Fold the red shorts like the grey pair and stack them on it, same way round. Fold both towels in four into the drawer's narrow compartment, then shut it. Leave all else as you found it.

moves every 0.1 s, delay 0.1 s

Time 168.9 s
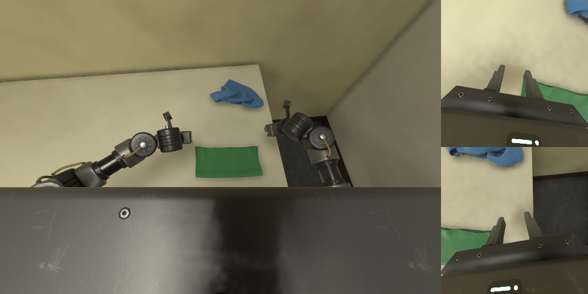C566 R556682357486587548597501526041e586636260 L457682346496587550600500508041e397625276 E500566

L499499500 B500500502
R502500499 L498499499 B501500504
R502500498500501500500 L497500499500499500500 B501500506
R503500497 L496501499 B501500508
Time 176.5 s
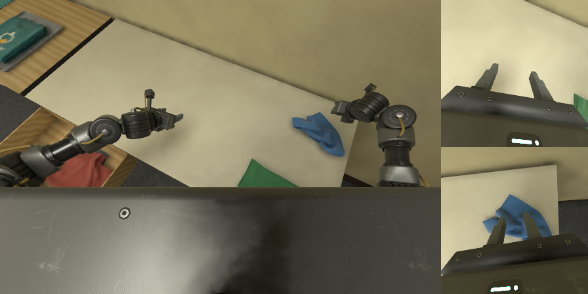C566 R626668370516586549595500469038e614622268 L452658361528570566593499463067e375607281 E500566

R500498534 L498489506504506499500
R500498532499500500500 L498489506504505499503
R500499529499500500500 L498491505503505499500
R500498525 L499492505502504499500
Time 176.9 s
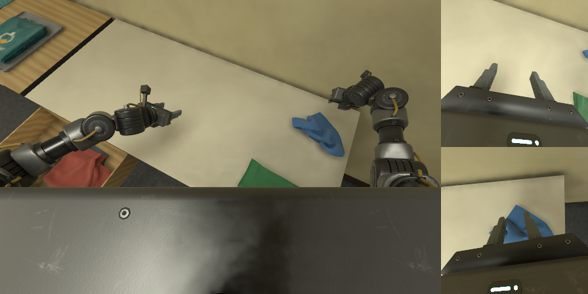C566 R626667383516587547595500468038e612617283 L451654364534566568590499456070e373605281 E500566

R500499515 L499495503502503500500
hold
R500500500
hold
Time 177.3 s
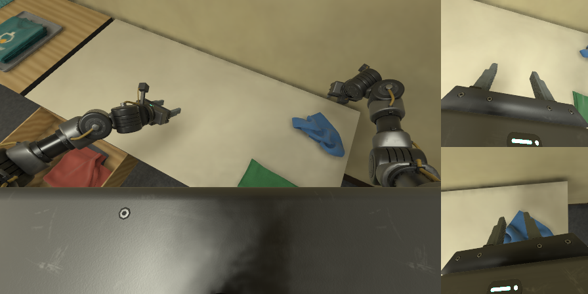C566 R626667388515587546595500469038e611613289 L451652365536564568588500453070e372603281 E500566

hold
R500502500 L499502500
R500508500e500506501 L499508501e499504502
R500516500e500514501 L500516500e499513502
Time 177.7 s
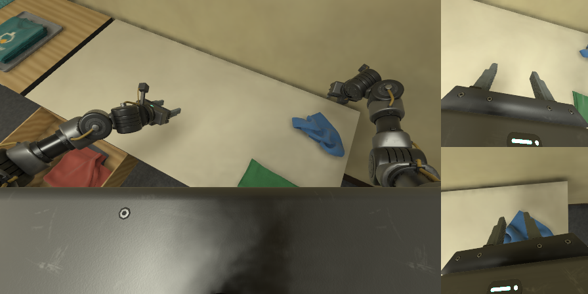C566 R626667388515587546595500469038e611613289 L451652365536564568588500453070e371603281 E500566

R500524500e500521501 L500524500e500521501
R500527500e500523500 L500528500e501525499
R500525500e500522500 L500525500e501524499
R500523499e500522500 L500523499e500523500
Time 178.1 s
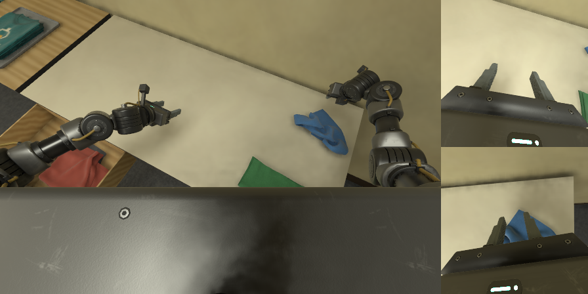C566 R626669388515587546595500469038e611612289 L451654365536564568588500453070e371602281 E500566

R500521500e500522501 L500521499e500522500
R500522500e500523501 L500522500e500523500
R500522500e500523501 L500522501e500523500
R500522500e500523500 L500522500e500523501
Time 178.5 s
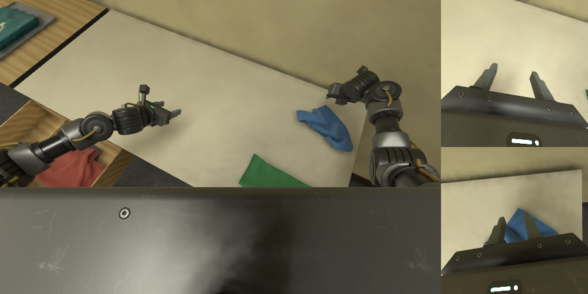C566 R626669389515587546595500469038e611612289 L451654365536564568588500453070e372602281 E500566

R500519500e500522500 L500519500e499521501
R500513499e500519501 L500513499e498516502
L500505500e498508502
R500500500 L500500500e499501501
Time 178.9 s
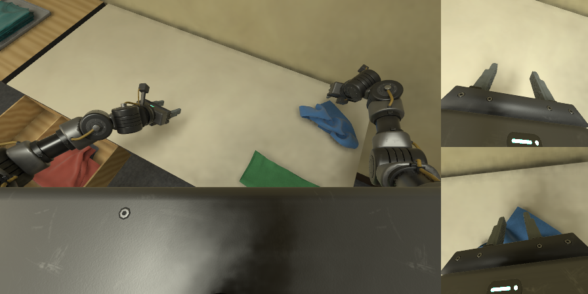C566 R626667388516587546595500468038e611612289 L451652365536564568588500453070e371602281 E500566

Le501500500
hold
hold
R502507501499500500500
